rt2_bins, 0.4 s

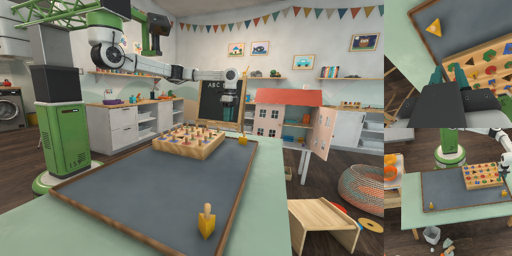R 801 347 880, 0 0 -100, -20 -98 0, 32. Base. Camera 1018 -572 1050, -41 88 -24, 90 43 3

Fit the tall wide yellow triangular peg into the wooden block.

0 186 129 121 128 129 150 167 128 128 128
